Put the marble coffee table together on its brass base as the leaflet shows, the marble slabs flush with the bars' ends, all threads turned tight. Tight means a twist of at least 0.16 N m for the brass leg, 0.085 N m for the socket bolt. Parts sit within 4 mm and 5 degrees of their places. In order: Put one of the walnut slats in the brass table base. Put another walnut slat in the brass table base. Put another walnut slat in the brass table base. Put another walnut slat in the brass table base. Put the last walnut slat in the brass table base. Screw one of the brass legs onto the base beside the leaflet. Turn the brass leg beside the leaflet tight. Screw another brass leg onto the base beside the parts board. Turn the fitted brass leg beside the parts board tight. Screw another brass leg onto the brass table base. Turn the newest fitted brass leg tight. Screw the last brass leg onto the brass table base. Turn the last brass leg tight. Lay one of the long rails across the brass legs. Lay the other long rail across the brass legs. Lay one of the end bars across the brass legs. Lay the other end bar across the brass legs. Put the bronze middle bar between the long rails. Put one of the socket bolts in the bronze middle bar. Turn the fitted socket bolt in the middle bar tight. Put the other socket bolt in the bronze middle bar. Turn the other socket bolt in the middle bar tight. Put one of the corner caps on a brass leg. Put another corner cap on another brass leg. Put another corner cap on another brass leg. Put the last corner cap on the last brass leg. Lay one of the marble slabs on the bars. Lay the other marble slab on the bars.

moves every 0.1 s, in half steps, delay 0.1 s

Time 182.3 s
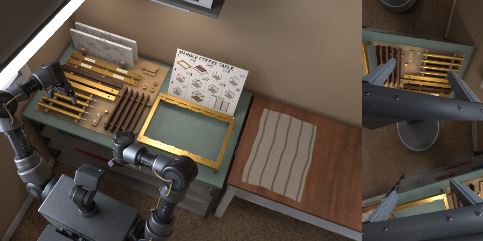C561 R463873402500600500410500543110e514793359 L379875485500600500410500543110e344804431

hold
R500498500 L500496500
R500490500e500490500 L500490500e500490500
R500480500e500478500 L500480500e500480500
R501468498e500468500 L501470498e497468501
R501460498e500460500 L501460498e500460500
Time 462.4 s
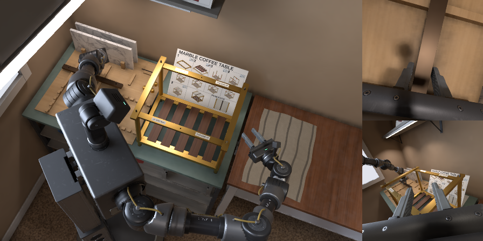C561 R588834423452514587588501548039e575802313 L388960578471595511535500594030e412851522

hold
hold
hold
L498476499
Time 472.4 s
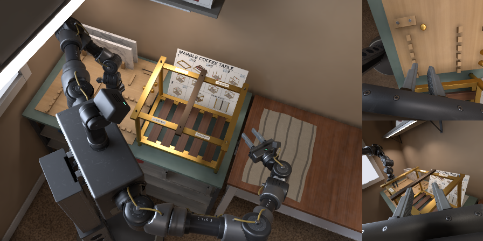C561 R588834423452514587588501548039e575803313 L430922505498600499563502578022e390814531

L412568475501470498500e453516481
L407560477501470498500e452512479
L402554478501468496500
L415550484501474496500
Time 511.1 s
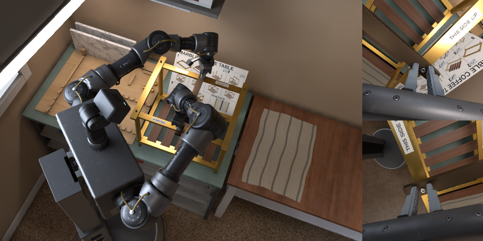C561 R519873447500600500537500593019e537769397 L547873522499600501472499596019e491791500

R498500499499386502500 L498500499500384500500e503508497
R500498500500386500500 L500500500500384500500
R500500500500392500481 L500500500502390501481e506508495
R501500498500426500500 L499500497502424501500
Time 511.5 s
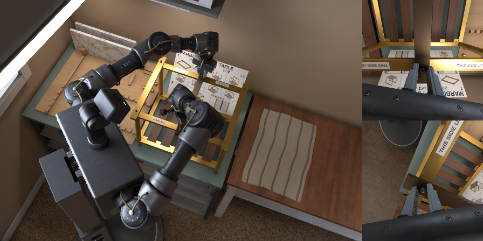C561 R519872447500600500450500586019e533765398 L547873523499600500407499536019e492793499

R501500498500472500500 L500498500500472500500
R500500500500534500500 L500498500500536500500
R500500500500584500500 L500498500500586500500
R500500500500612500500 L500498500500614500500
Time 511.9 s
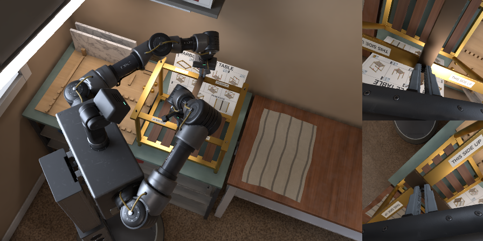C561 R519873447500600499446500584009e534766398 L547873522499600501405499532009e491792499

R500500500500616500500 L500498500498618499500
R501500498500616500500 L500498500498620499500
R501500498500616500500 L500498500500618500500
R501500498500616500500 L500498500500618500500
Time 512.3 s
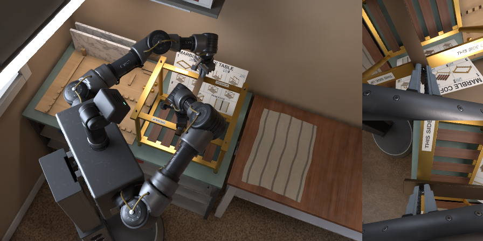C561 R519873448500600500513500599009e538770397 L547873523499600500450500586009e490789500

R499498497500616500500 L500498500500618500500e497492501
R499498497500616500500 L501498498500620500500e500498500
R499498497500616500500 L501498498500618500500e499504502
R499498497500616500500 L501498498500616500500e499504502
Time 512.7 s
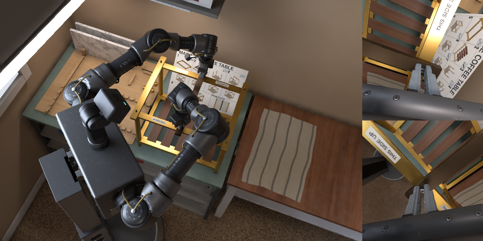C561 R519873448500600500581500559009e542776396 L547873523500600500530500595009e490787500

R499498497500616500500 L501498498498618499500
R499498497500614500500 L501498498498618499500e501496498
R499498497500616500500e502508501 L501498498500620500500e500502500
R499498497500616500500 L501498498500618500500e499506502
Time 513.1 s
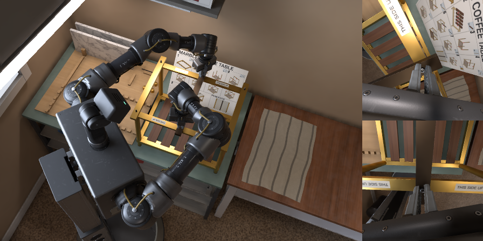C561 R519873448500600501596500472009e545782395 L547873523500600499594500533009e490787500

R499498497500616500500e497496501 L499498497500618500500e500504500
R499498497500616500500e500500500 L499498497498618499500
R497498497500616500500e495492503 L499498496498620499500e501500498
R498498499500616500500 L499498497498620499500e503504499
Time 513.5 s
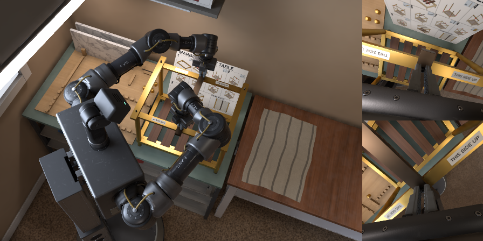C561 R520873448500600501554500416009e545782395 L547873523500600500593500462009e490787500

R498498499500614500500e496494501 L499498497500618500500e502504501
R498498499500614500500e497498501 L499498497500616500500
R496498499500616500500e496492501 L499498497498618499500e501500498
R498498499500618500500 L499498497498620499500e503506499
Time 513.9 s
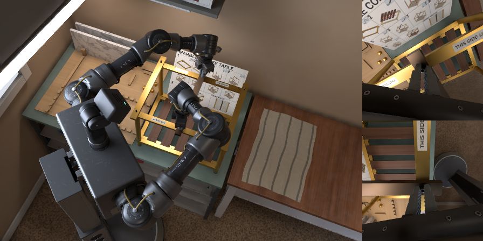C561 R520873447501600500477500403009e544782396 L547873523499600500535500406009e490787500

R498498499500616500500e498492499 L499498497500618500500
R498498499500616500500 L499498497500618500500e503500497
R498498499500614500500e500500500 L498498499497618501500e503506497
R498498499502616501500e503502499 L498498499497620501500e503504499
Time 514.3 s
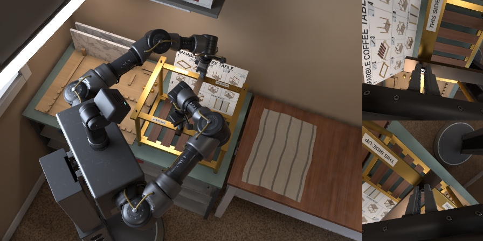C561 R519873447501600500413500450009e544781396 L547873522499600500454500411009e490787500

R498498499502616501500 L498498499498620499500
R498498499500618500500e503504499 L498498499500620500500
R498498499500610500500 L498498499500610500500
R498498499500570500500e500500500 L498498499500570500500
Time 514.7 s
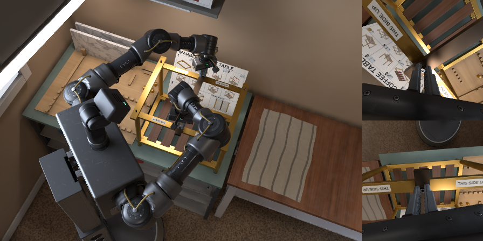C561 R519873447500600499408501539009e544783396 L547873522499600500401499485009e490784499

L500498500500530500500
R500498500500504500500
hold
hold
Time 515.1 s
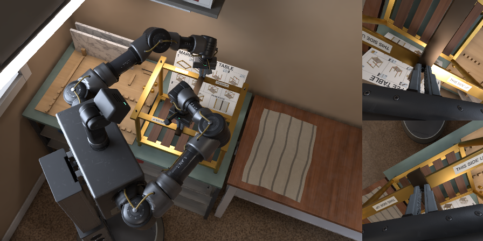C561 R519873447500600500418500557009e544783396 L547873522499600500400499507009e490783499

hold
hold
R498496499
L500496500
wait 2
R498496499500496500510 L500496500500496500510
R498496499500486500500 L500496500500484500500
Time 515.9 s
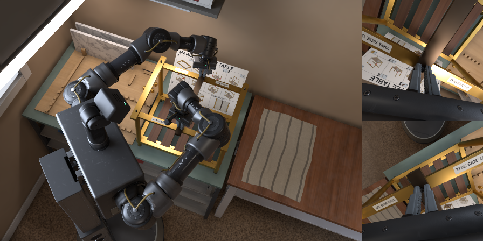C561 R519873447500600499418501557009e544783396 L547873522499600500400499506009e490783499

R498496499500450500500 L500496500500448500500
R498496499500412500500 L498500499502410501500
R500498500500390500500e487472502 L498502499502388501500
R500500500500386500500 L498502499500384500500
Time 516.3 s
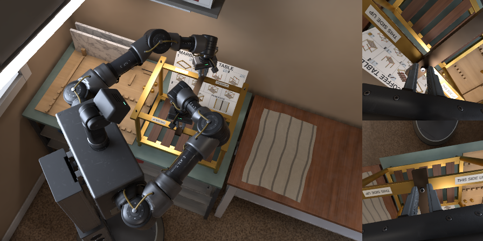C561 R519872447500600500402500518019e544781396 L547872523499600500407499464019e490785499

R500500500500386500500 L500500500500384500500
R500500500500386500500e485470502 L500500500500384500500
R501500498500386500500 L501500498502384501500e505516497
R501498498500386500500 L499500497502384501500e499504502
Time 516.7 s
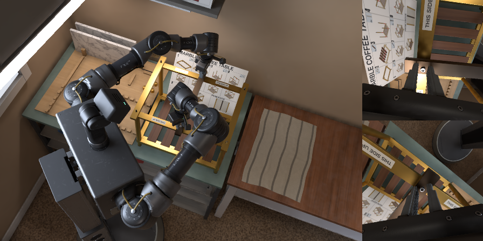C561 R519872448501600500425501434019e540773397 L547873523499600499473499404019e491791499

R500498500500386500500 L499498497500384500500
R500498500500386500500 L501498498500384500500e496496505
R500500500500386500500e494490500 L500500500500384500500
R498500499500386500500 L500500500502384501500e497496503
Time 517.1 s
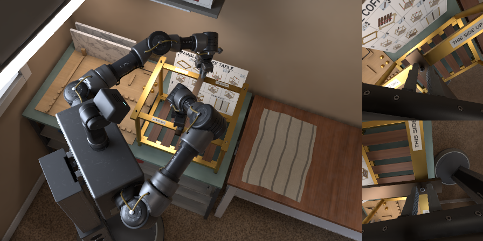C561 R519872448501600500495500400019e537769397 L547872522500600499551500414019e491791500

R500500500500384500500e503502499 L500500500500382500500
R501498498500384500500e505504497 L500500500500382500500e499498502
R501500498500386500500 L500500500500382500500e497496503
R500500500500386500500e500500500 L500500500502384501500
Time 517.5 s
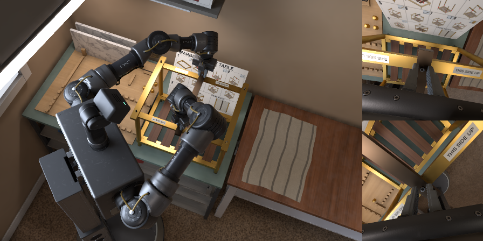C561 R519872447500600500561500421019e537769397 L547873523500600499595500470019e491792500

R498500499500386500500 L498498499502382501500e500500500
R498500499500384500500e507506498 L498500499500382500500e498498499
R500500500500384500500e503502499 L500498500500382500500e497494501
R500500500499386502500e504506499 L500500500500384500500
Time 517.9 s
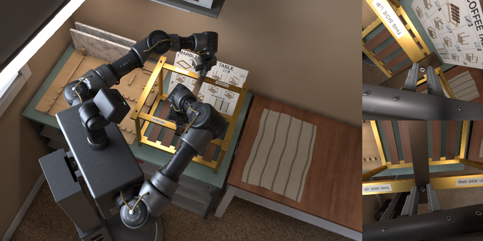C561 R519872447500600500599500489019e537768397 L547873523500600500587500549019e490791500

R500498500500386500500e497496501 L501500498500382500500e500500500
R500500500500386500500e500498500 L498500499500382500500e498498499
R500500500500384500500e500502500 L498498499502382501500e501496498
R501500498500384500500e500500500 L498500499502382501500e501500498
